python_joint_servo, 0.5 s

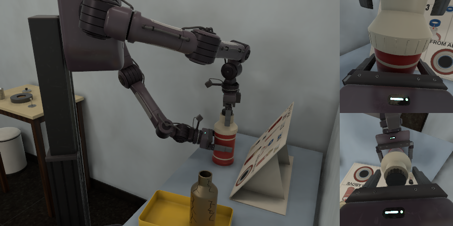R joints 74 6 -89 53 -80 -13 156, 555 -30 205, 0 0 -100, 35 94 0, 90. L joints 18 0 -69 41 43 10 -139, 568 -35 91, 94 -31 -15, -32 -95 0, 110. Torso joints 925. Base. Camera 103 -1059 682, 18 91 -38, 98 -19 1
right.servo_j([1.290, 0.105, -1.549, 0.927, -1.391, -0.221, 2.730])
right.gripper.move(0.090)
left.servo_j([0.312, -0.005, -1.197, 0.712, 0.758, 0.178, -2.427])
left.gripper.move(0.110)
torso.move(0.925)
base.move(0.000, 0.000, 0.000)

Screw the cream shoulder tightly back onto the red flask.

right.servo_j([1.331, 0.126, -1.534, 0.987, -1.440, -0.204, 2.693])
left.servo_j([0.261, 0.079, -1.228, 0.863, 0.791, 0.130, -2.457])
